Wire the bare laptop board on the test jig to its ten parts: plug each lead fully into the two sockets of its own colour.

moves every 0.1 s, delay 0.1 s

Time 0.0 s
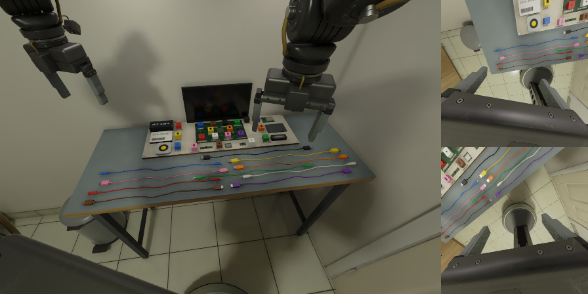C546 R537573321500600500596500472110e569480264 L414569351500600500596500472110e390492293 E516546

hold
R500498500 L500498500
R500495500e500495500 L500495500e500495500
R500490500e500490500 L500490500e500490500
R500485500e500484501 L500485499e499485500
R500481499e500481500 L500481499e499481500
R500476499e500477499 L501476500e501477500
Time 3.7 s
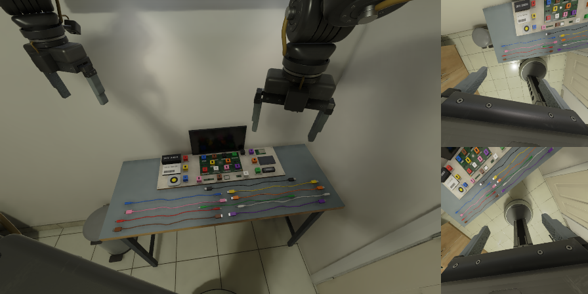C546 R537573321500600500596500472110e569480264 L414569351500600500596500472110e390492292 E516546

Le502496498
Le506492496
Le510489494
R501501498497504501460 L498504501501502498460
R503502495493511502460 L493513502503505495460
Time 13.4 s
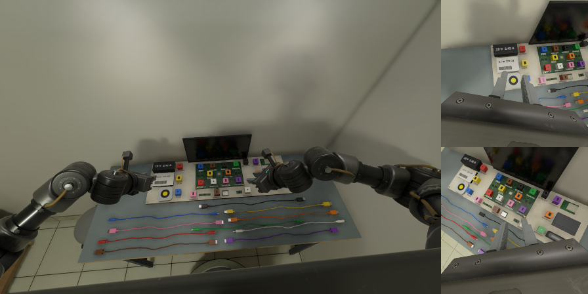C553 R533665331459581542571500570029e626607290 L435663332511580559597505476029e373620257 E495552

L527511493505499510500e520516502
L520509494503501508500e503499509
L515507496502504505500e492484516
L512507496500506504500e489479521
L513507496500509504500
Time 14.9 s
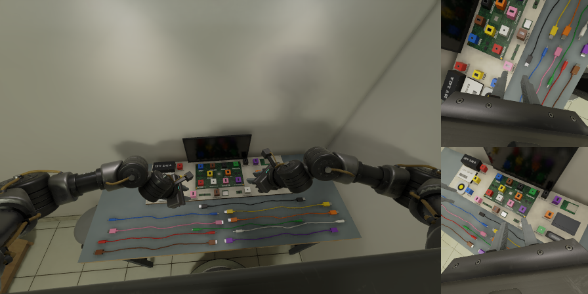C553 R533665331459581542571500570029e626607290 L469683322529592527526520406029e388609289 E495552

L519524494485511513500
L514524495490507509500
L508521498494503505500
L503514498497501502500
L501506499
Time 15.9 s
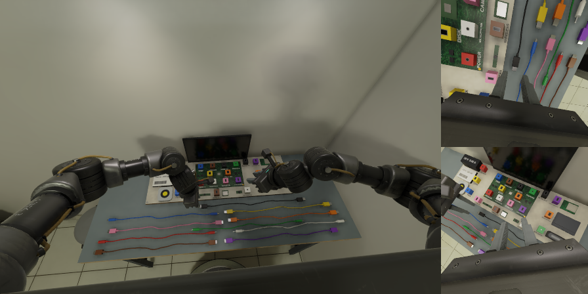C553 R533665331459581542571500570029e626607290 L478697319514599500505500400029e413610301 E495552

L502527499500499500500
L503526499
L503522499
L502517500501500500500
L501511500
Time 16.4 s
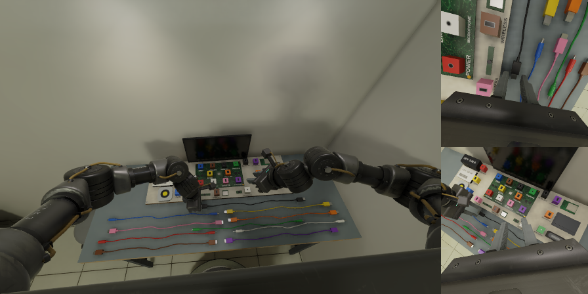C553 R533665331459581542571500570029e626607290 L479709319514599500506499400025e417615298 E495552

L501507500
hold
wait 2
L500500500500500500475
hold
hold
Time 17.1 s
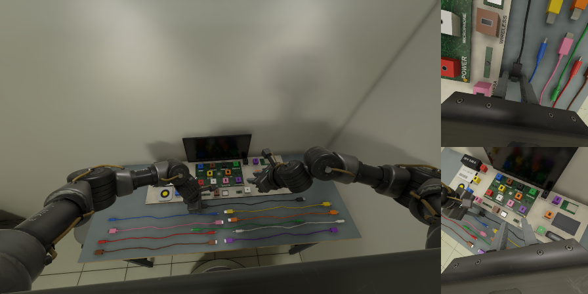C553 R533665331459581542571500570029e626607290 L480712319514599501506500400025e418616298 E495552

hold
hold
hold
L500497500
L500492500
L500484500
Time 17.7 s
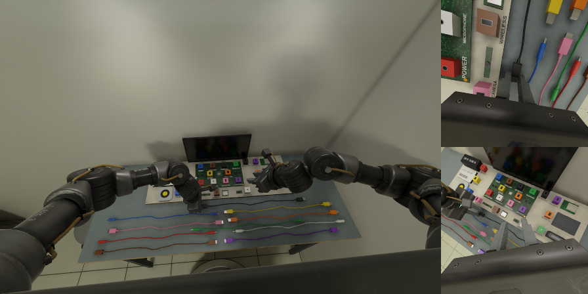C553 R533665331459581542571500570029e626607290 L480711319514599501506500400016e418616298 E495552

L500477500
L500479500
L500488500
hold
hold
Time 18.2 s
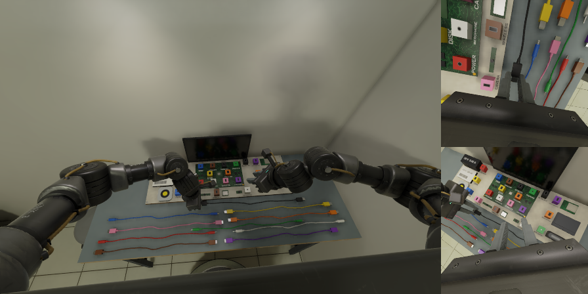C553 R533665331459581542571500570029e626607290 L480703319514599501506500400016e416613300 E495552

hold
R500500500500500500505 L496486499
L490473498
L476464496
L463464493e460477500
L451465493e451467499
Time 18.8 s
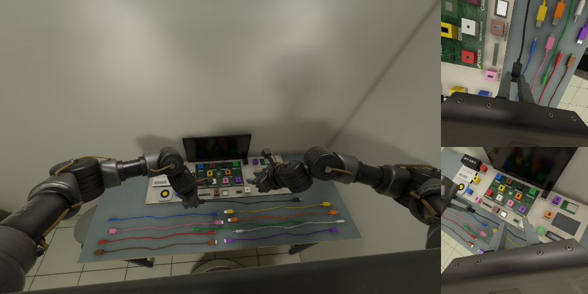C553 R533665331459581542571500570034e625607290 L475694318514599501506500400016e409609300 E495552

L452469494500499498500e450467494
L479476499505495491500e456486482
L507483504511491483500e463507470
L520490505514489479500e467520461
L517493505514488479500
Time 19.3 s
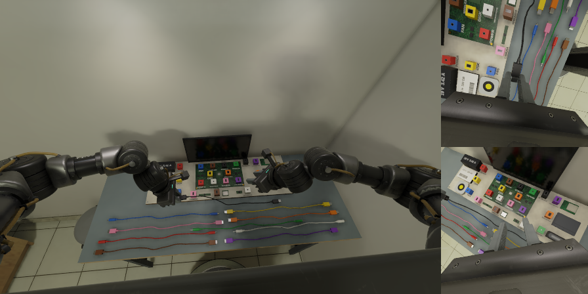C553 R533665331459581542571500570034e626607290 L462680317525596509513507401016e387601294 E495552

L513495504513488479500
L511497503512489480500
L510498503512489481500
R498499499 L512498503512489482500
R490497497499497502500 L512497504511488482500
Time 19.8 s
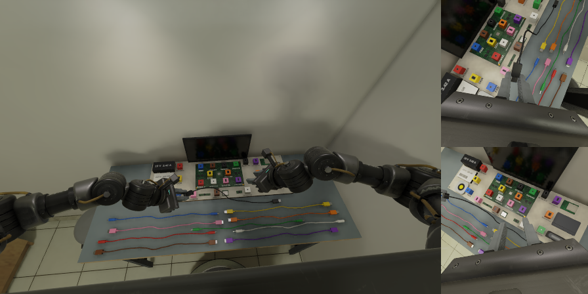C553 R533665331459581542571500570034e626607290 L469678319551578536536518408016e374611272 E495552

R478495495497494505500 L513497504511487482500
R466493492495489508500 L514497504512485482500
R457491490493486510500 L517497504512483482500
R451491489492483513500 L519497505513481482500
R449491489492482514500 L521497506514479483500e543541464
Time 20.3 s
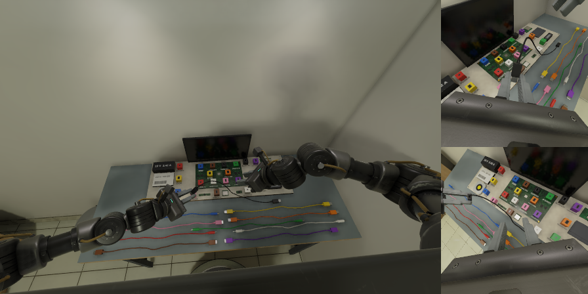C553 R521662328446578531561511579034e620609294 L476676321560552561562519424016e377626253 E495552

R449496490493485512500 L522497505515479485500
R451501491495489509500 L522497504514480488500
R462509495497493505500 L519498504512484491500
R474513499 L515498503509488493500
R483515501 L509499501505493496500
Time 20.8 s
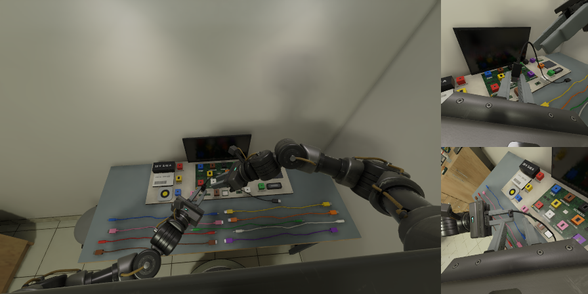C553 R496662324428569508538529588034e606615300 L486674323545521587586515452016e400644237 E495552

R486514501 L504499500
R489511501
R491508501e492502502 L500500500
R495505501
hold
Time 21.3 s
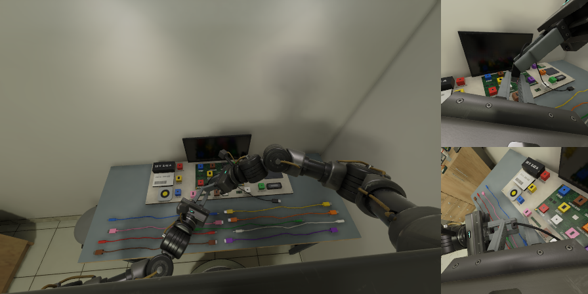C553 R489667324428569508537529588034e599619300 L488674323540516590590514458016e406646235 E495552

hold
hold
hold
R500500500500500500466
hold
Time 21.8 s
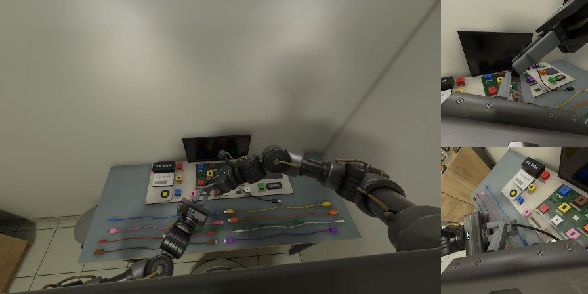C553 R489668324428569508537529588034e598618300 L488674323540516590590514458016e406646235 E495552

hold
hold
hold
hold
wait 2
L500500499501500500513
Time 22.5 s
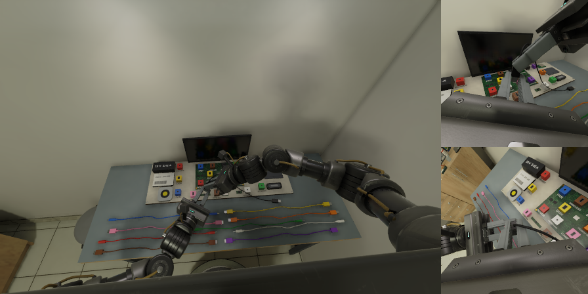C553 R489668324428569507537529588011e598619300 L489674324540516590590514458016e407646235 E495552

hold
hold
hold
L497499495
L493497485
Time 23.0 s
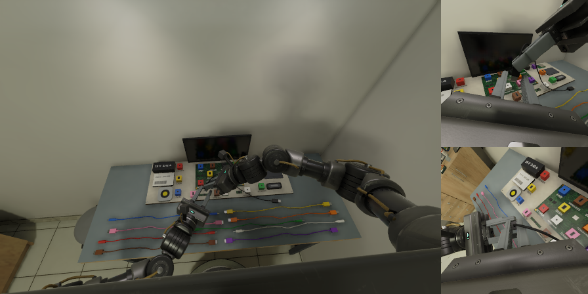C553 R489668325428569508537529588011e598618300 L489674323540515590590514458029e407646235 E495552

L487494473
L482491464
R504500504500503499500 L479489461
R513502513500507497500 L478487464e474488477
R523504524500512495500 L479486471
